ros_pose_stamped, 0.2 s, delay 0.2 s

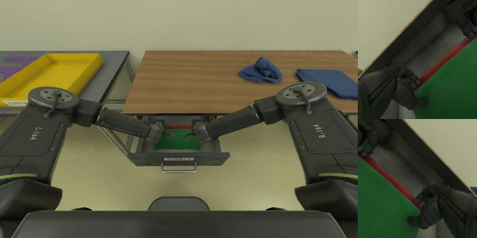R 498 -88 692, 10 -1 -99, 99 1 10, 31, tips 13 18 104, 18 61 105, 4 62 105, -10 61 103, -23 63 92. L 499 91 693, 10 1 -99, -99 0 -10, 31, tips 13 -17 105, 18 -61 105, 4 -61 105, -10 -62 102, -23 -64 92. Base. Head 0 52. Camera 130 0 1269, 62 0 -79, 0 -100 0
right_pose: {position: {x: 0.4983, y: -0.0878, z: 0.6924}, orientation: {x: 0.704, y: 0.708, z: 0.033, w: 0.038}}
right_gripper: {position: 0.0311}
right_thumb: {thumb_x: 0.0128, thumb_y: 0.0177, thumb_z: 0.1045}
right_index: {index_x: 0.0177, index_y: 0.0612, index_z: 0.1054}
right_middle: {middle_x: 0.0037, middle_y: 0.0616, middle_z: 0.1053}
right_ring: {ring_x: -0.0101, ring_y: 0.0611, ring_z: 0.1026}
right_little: {little_x: -0.0234, little_y: 0.0627, little_z: 0.0919}
left_pose: {position: {x: 0.4991, y: 0.0913, z: 0.6926}, orientation: {x: -0.706, y: 0.706, z: -0.034, w: 0.038}}
left_gripper: {position: 0.0313}
left_thumb: {thumb_x: 0.0130, thumb_y: -0.0173, thumb_z: 0.1049}
left_index: {index_x: 0.0177, index_y: -0.0612, index_z: 0.1054}
left_middle: {middle_x: 0.0037, middle_y: -0.0612, middle_z: 0.1050}
left_ring: {ring_x: -0.0102, ring_y: -0.0615, ring_z: 0.1022}
left_little: {little_x: -0.0233, little_y: -0.0635, little_z: 0.0915}
base: {forward: 0.0000, left: 0.0000, turn_left: 0.000}
head: {pan: 0.000, tilt: 0.900}

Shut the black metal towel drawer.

right_pose: {position: {x: 0.4822, y: -0.0875, z: 0.7552}, orientation: {x: 0.705, y: 0.709, z: 0.020, w: 0.020}}
right_gripper: {position: 0.0314}
right_thumb: {thumb_x: 0.0127, thumb_y: 0.0171, thumb_z: 0.1045}
right_index: {index_x: 0.0178, index_y: 0.0613, index_z: 0.1055}
right_middle: {middle_x: 0.0036, middle_y: 0.0617, middle_z: 0.1051}
right_ring: {ring_x: -0.0101, ring_y: 0.0613, ring_z: 0.1026}
left_pose: {position: {x: 0.4831, y: 0.0909, z: 0.7546}, orientation: {x: -0.710, y: 0.704, z: -0.021, w: 0.023}}
left_gripper: {position: 0.0316}
left_thumb: {thumb_x: 0.0128, thumb_y: -0.0167, thumb_z: 0.1048}
left_index: {index_x: 0.0175, index_y: -0.0612, index_z: 0.1050}
left_middle: {middle_x: 0.0037, middle_y: -0.0620, middle_z: 0.1051}
left_ring: {ring_x: -0.0101, ring_y: -0.0617, ring_z: 0.1018}
base: {forward: 0.0000, left: 0.0001, turn_left: 0.000}
head: {pan: -0.002, tilt: 0.900}
